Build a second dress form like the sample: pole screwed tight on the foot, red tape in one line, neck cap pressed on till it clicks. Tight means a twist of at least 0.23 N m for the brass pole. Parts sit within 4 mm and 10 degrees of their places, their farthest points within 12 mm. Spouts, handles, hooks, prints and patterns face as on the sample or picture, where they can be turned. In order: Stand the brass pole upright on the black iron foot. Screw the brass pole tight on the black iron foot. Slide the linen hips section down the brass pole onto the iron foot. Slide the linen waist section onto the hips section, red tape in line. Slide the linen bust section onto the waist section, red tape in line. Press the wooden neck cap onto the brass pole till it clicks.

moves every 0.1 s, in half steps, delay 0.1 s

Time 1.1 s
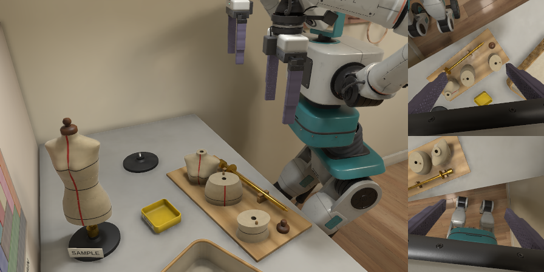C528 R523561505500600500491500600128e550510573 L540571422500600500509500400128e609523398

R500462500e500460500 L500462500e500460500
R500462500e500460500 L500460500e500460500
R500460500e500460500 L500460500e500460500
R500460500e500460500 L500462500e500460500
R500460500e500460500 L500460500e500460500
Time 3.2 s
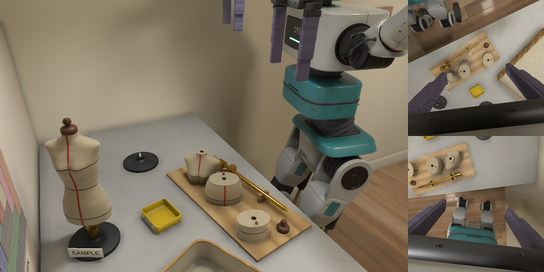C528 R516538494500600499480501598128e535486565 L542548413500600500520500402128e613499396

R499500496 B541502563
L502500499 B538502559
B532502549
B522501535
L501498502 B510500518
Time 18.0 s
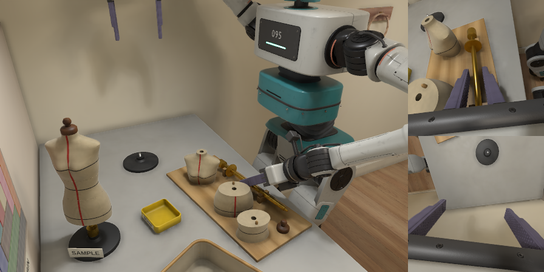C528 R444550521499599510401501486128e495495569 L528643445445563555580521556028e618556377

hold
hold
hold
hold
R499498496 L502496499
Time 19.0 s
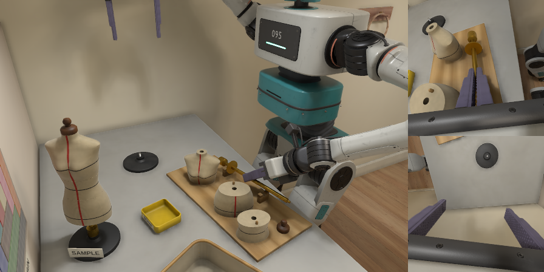C528 R443549515499599510402501480128e494495563 L528636446448565556582520553004e619554377

R497496486500494500500 L485450540486522491500
L481452546483526489500e427496488
R499500498 L479456547483530489500e409486486
L479460545480532488500e394484492
L473462541479530491500e389480500
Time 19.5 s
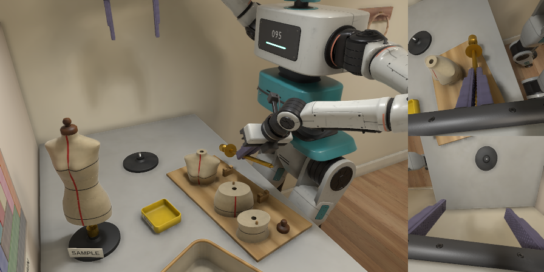C528 R443548513498599510403501477128e494496561 L523624457467577554593518531004e605552375

L471464537478528493500
L469468531478530493500
L467470526478528498500
L464472523478528500500
L462476519477528501500
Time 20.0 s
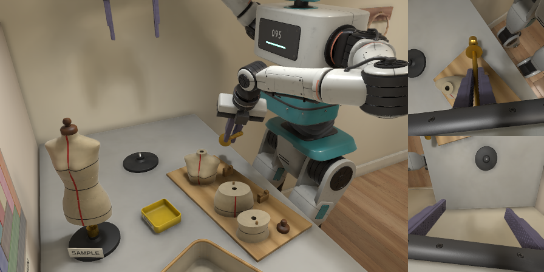C528 R443548513498599510403501477128e494495561 L514615466487590541599516497011e570543380

L459480516477528502500
L458484514478528504500
L455484511476526505500
L452486508474526506500e436462557
L449488507475526508500e444468556
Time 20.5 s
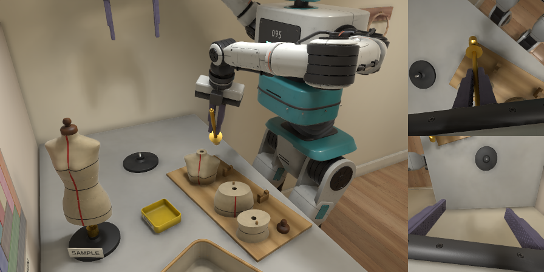C528 R443548513498599510403501477128e494495561 L502610469493597521593514467011e550534394

L448490505476526509500e452478553
R500500500 L447492501476526511500e459478550
L445494502477526513500
L442496501477526513500
L441496502477526513500
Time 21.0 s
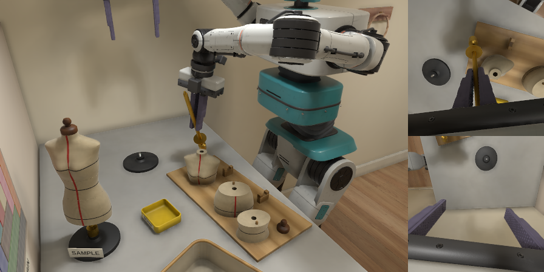C528 R443548514498599510403501477128e494496561 L487608470486599501581512442011e538529408

L441498502478526515500
L441498502479526517500
L437496503479526519500
L435496504479526519500
L438498505479526519500
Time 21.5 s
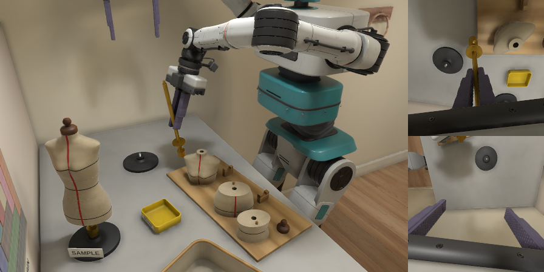C528 R443548514498599510403501477128e494496561 L470608471469594486562508422011e532527420

L436498508480526521500
L436498508483526522500
L435496510483524522500
L440496512484524519500
L445496513486522518500
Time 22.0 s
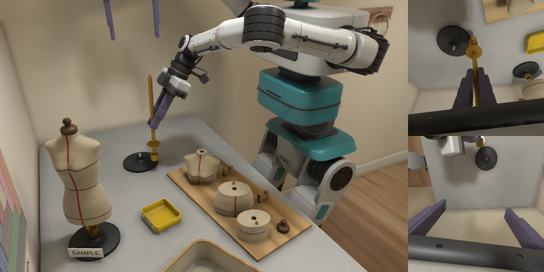C528 R442548514498599510403501477128e494496561 L453608473448583480540503408011e528528428

L457496510489518517500
L471496509494512511500
L484496504496506506500
hold
L500500500
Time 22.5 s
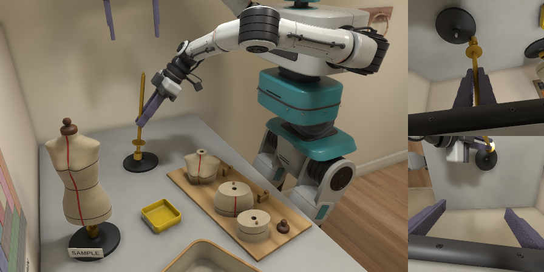C528 R443548514498599510403501477128e494496561 L445607475439577481531500405011e527529431

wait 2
L498490505499504498500
L495482510500506496500
L491478521503512492500
L488480530504516488500
L486490536504520483500
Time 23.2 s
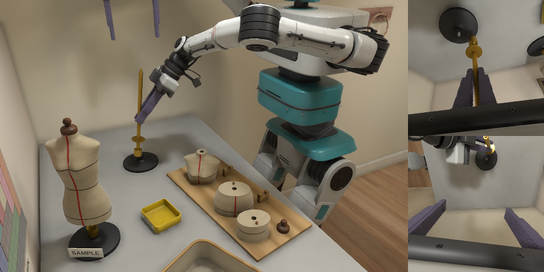C528 R443548514498599510403501477128e494496561 L444604478442580486524500403011e527528431

L485504538504520483500
L487512527502516489500
L492518518500510494500
L497518508501506497500
L499518503
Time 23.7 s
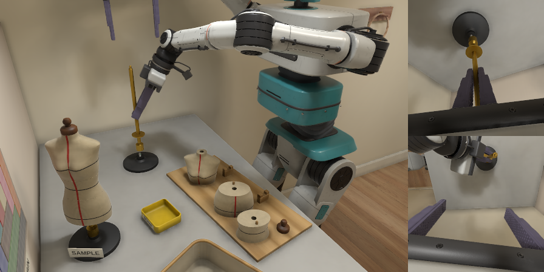C528 R442548514498599510403501477128e494496561 L441606486450587495510500401011e525533435

L500514500
L500512500
L502508499
L502506499
hold
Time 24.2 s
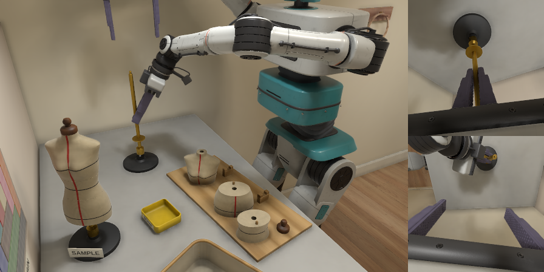C528 R443548514498599510403501477128e494496561 L441609486450586496510501400011e525534435

hold
L500504500
L500502500
L498500501
hold
L497498499
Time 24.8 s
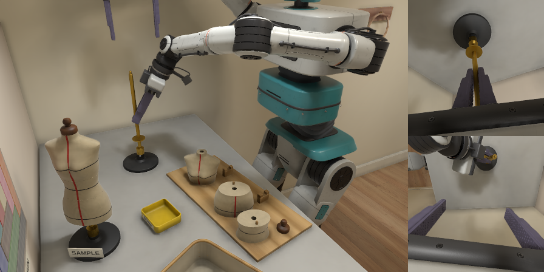C528 R443548514498599510403501477128e494496561 L440609486450587496510500400011e525534436

L497500499
L497504499
L500506500
L500508500
L500506500
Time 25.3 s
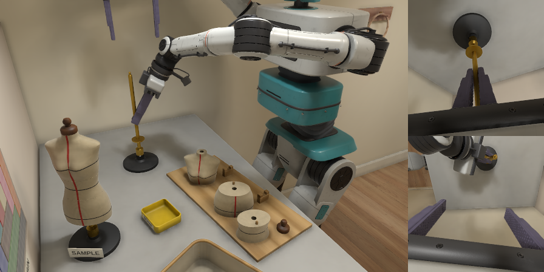C528 R442548514498599510403501477128e494496561 L440610486450587496510501400011e524535436

L500504500
L500502500
hold
hold
L499502498500500500529
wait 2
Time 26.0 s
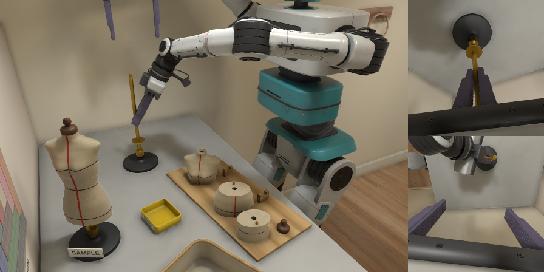C528 R443548514498599510403501477128e494496561 L440611486450587495509500400011e524536436

hold
L500502500
hold
R501502497500498500460 L505498502
R500506494498492501460 L513494501
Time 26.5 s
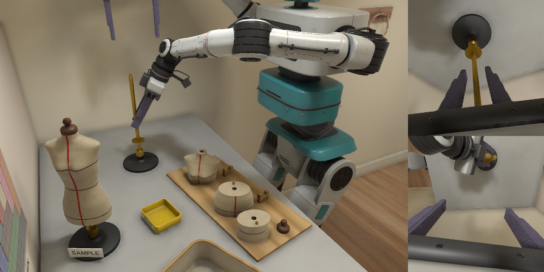C528 R443548514498599510403501477128e494496561 L440612485450587495510500400040e524536436

R501512487498484501460 L528490500500498500500
R503518480497476499460 L548486501501496497500
R503522469496470500460 L565484492500494494500
R501522463496466500460 L577482477501488491500
R499522460497462499460 L584488461503480486500
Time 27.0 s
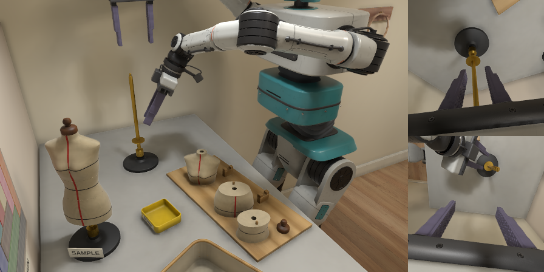C528 R443553507497600507411500454072e492498560 L455608483453588493515500401040e528529428

R500520457497462499469 L587494447504474481500e525472454
R500518455497462499500 L585498437505472479500e529476448
R498516456497462499500 L582502430507472478500e533490440
R496518457497462499500 L578506425508472477500e537496436
R495518459497462499500 L575508424510472477500
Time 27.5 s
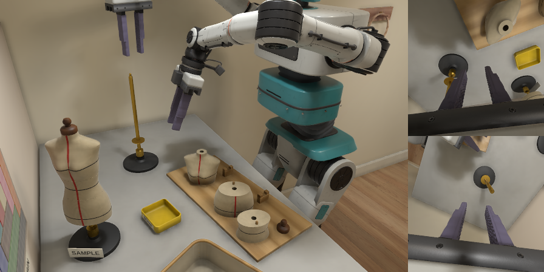C528 R443558495496600503434500425041e489502552 L477607466472595489539501408040e536524413

R494520464497462499500 L573510422510472477500
R496522467497462497500 L571510423511472479500
R494526474499466496500 L570510421512472480500
R495526481499468496500 L570510421512472480500
R497522486499474496500 L571512423512470480500e567510442
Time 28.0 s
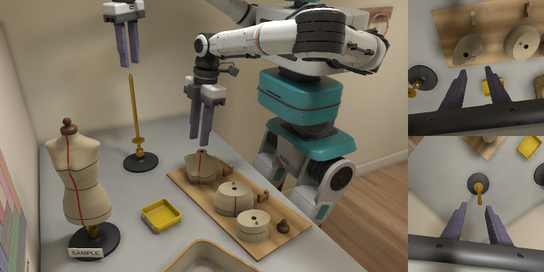C528 R441565487499600501463500407041e487508546 L497610445492600495562501422040e552527394

R497516493499482498500 L570510426512470482500
R499510496499490498500 L566506432512472487500
L560506438510476487500
L548504451509480490500
L531502471506486493500
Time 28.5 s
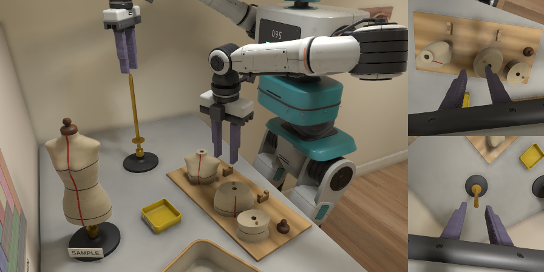C528 R441567486500600500471500404041e486510545 L513611427504600507580501439040e572531381

L517502483503492497500
hold
hold
hold
hold
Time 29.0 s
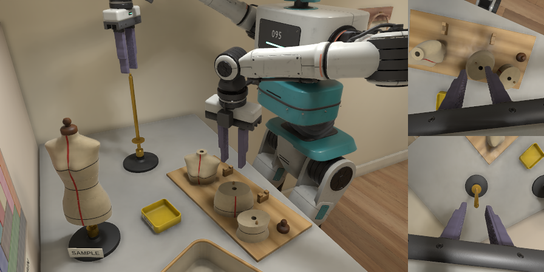C528 R441567486500600500471500404041e486510545 L516612425505600508582501442040e575532380

R502506499500500500490
R502516499
R500530500
R500540500
R502544499
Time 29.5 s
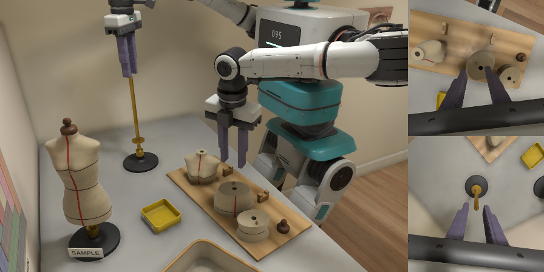C528 R441573486500600500471500404031e485511546 L515612425505600508582500442040e575532380

R500544500
R500534500
R500522500
hold
hold
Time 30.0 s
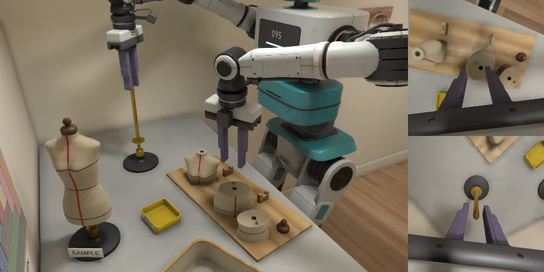C528 R441581486500600500471500404031e483514548 L515612425505600508582500442040e575532380

R500500500500500500470
hold
hold
hold
hold
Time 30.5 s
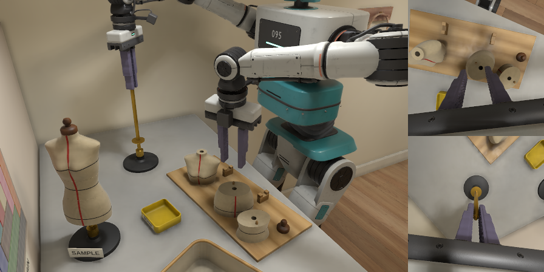C528 R441581485500600500471500404011e483514548 L515612425505600508582500442040e575532380

hold
R500500500500508500500
R500500500500544500500e507488495
R500500500500584500500
R500500500501602502500
R500500500500604500500
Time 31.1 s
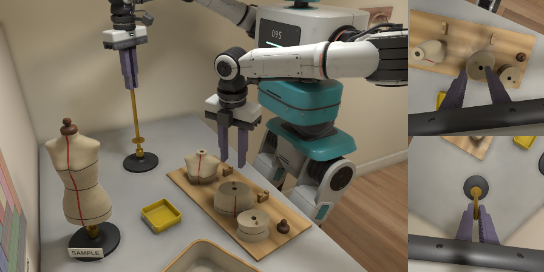C528 R441581485500600500427500432011e484511547 L515612425505600508582501442040e575532380

R499500503500604500500e502498499
R501500502501604502500
R501500502500606500500
R500500500502598499511
R502500499502560499500
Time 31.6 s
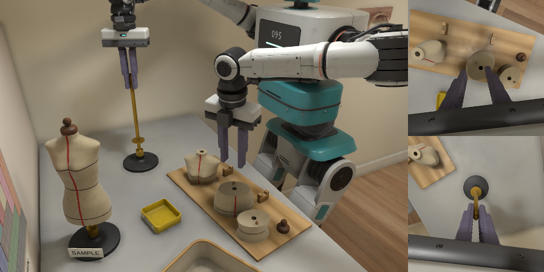C528 R441581485500600500402500522011e486509546 L515612425505600508582500442040e575532380

R503500501500522500500
hold
hold
hold
R500500500502492499500
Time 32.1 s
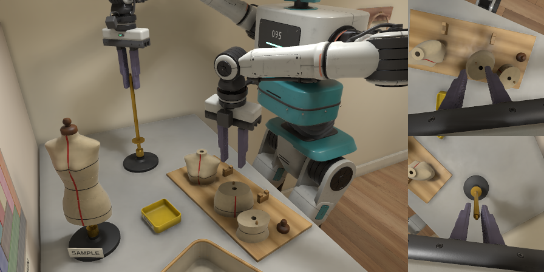C528 R441581486500600499405500531022e486509546 L515612425505600508582500442040e575532380

R500500500502456499500
R500500500500418500500
R498500501498402501500
R498500501500400500500
R500500500500398500500
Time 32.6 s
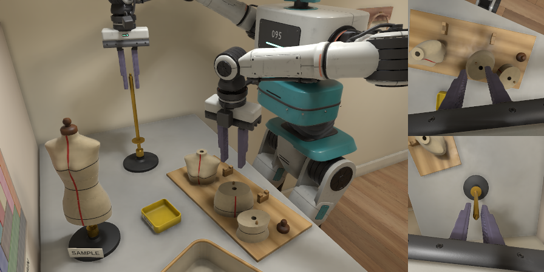C528 R441581486500600500407500463022e484512547 L515612425505600508582500442040e575532380

R499500498500398500500
R500500500500398500500
R500500500500398500500
R500500500500398500500
R500500500500398500500
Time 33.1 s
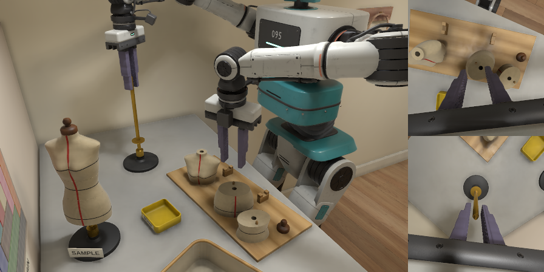C528 R441581486500600500478500402022e482516549 L515612425505600508582500442040e575532380

R500500500500398500500e496506501
R500500500500398500500
R500500500500398500500
R500500500500398500500
R500500500500398500500
